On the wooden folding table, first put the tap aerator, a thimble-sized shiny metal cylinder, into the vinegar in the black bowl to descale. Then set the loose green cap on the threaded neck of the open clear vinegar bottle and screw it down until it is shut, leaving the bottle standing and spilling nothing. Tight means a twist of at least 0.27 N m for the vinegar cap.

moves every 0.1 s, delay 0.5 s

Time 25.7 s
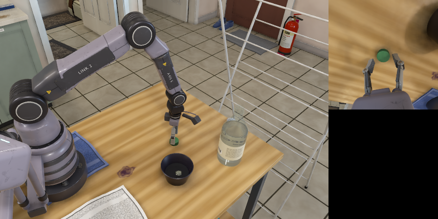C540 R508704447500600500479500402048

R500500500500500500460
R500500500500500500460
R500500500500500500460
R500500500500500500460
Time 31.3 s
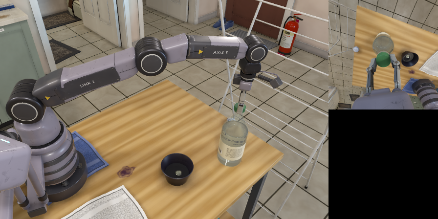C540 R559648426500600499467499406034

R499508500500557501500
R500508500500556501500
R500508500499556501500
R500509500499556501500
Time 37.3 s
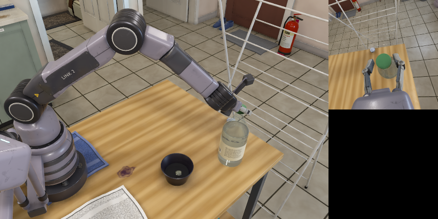C540 R558651426552565555573499431050

R500500500500500500460
R500500500500500500460
R500500500500500500460
R500500500500500500462
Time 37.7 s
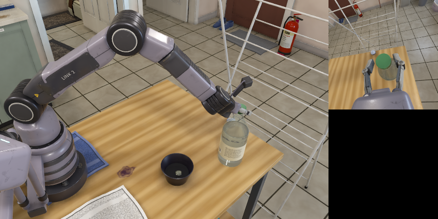C540 R558651425555562556572500430050

hold
hold
hold
hold
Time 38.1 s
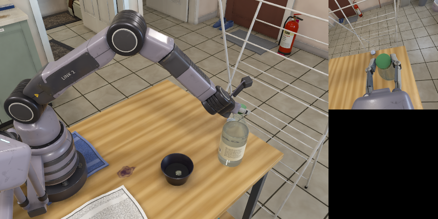C540 R558651425555562556572500430035

hold
R502495501
R505490501
R513489502
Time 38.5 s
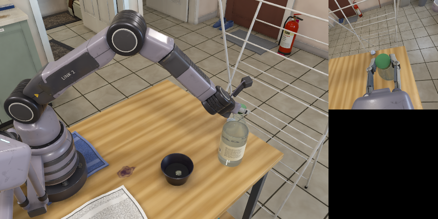C540 R559651425555562556572500430034

R520491503
R524493504
R525495504
R524496504
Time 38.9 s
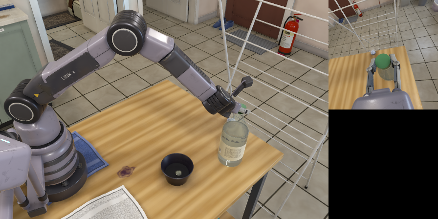C540 R559651426554562556572500430034

R522498504
R517499502
R512501501
R506503500
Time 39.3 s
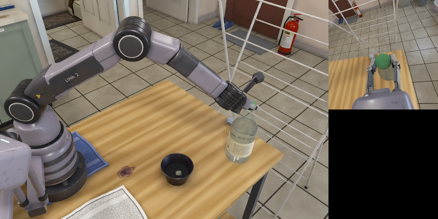C540 R567648427555562556572500430034

R503504500
R501504499
R500502499
hold
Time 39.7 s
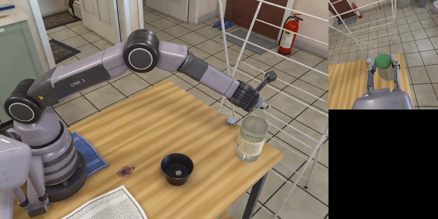C540 R576649428555562556572500430034

hold
hold
R500503501500500500522
hold
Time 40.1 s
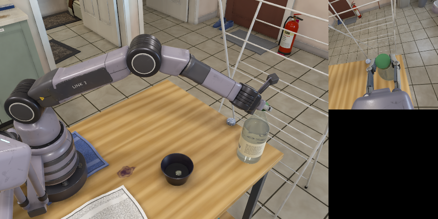C540 R577651429555562556572500430034

hold
hold
hold
hold
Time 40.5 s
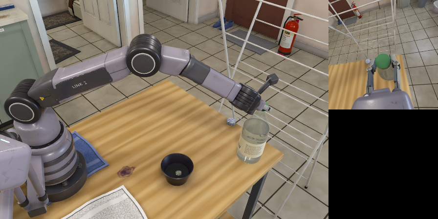C540 R577651429555562556572500430034

R499499499500500500508
R495494494
R490487489500500500514
R483482485
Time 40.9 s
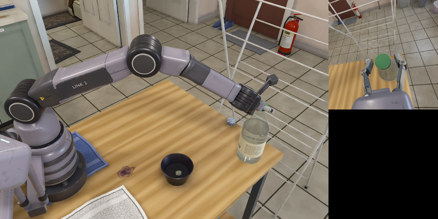C540 R577652429555562556572500430056

R477480482
R473481481
R471482482
R476485486500500500500
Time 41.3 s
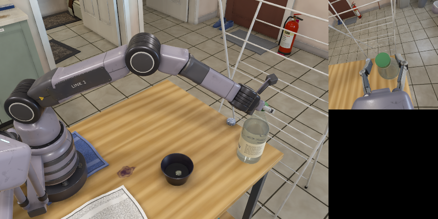C540 R576650427555562556572500430063

R483490490
R491496495
R497499498
R500500500
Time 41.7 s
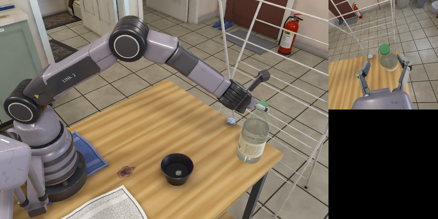C540 R565642420555562556572500430070

hold
hold
hold
hold
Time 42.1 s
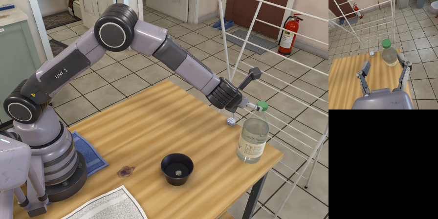C540 R559638416555562556572500430070

hold
hold
hold
hold
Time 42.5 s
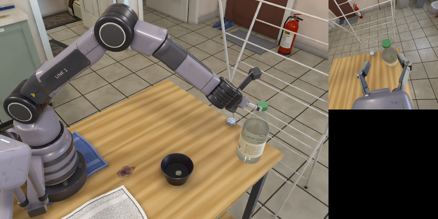C540 R559638416555562556572500430070

hold
hold
hold
hold
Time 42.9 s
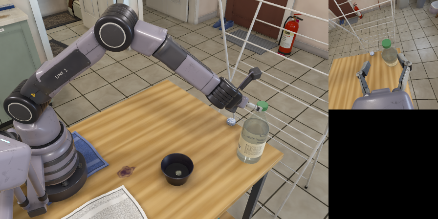C540 R559638416555562556572500430070

hold
hold
hold
hold
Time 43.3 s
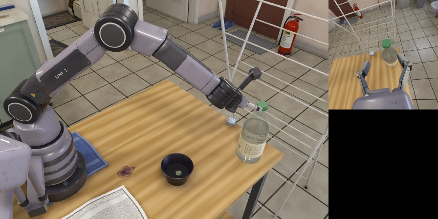C540 R559638416555562556572500430070

hold
hold
hold
hold
